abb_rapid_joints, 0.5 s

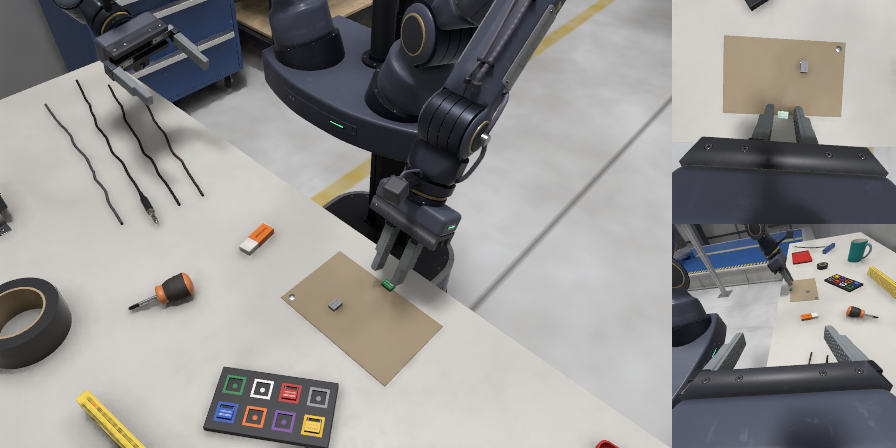R joints 2 35 -1 98 52 72 57, 456 -38 1036, -13 93 -36, 99 11 -6, 110. L joints 70 21 43 115 -42 22 -4, 430 410 905, 43 -2 -90, -4 -100 0, 27. Torso joints 507. Camera 816 683 1486, -49 -48 -72, -70 72 0
T_ROB_R: MoveAbsJ [1.8,34.5,-1.5,97.5,51.9,72.2,56.8], vmax, fine, tool0;
T_ROB_R: g_MoveTo 110.0;
T_ROB_L: MoveAbsJ [69.6,20.6,42.7,115.3,-41.9,22.0,-4.1], vmax, fine, tool0;
T_ROB_L: g_MoveTo 27.0;
Set_torso [507.5];

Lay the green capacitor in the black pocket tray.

T_ROB_L: MoveAbsJ [67.1,22.8,39.1,115.5,-45.3,19.7,-2.2], vmax, fine, tool0;
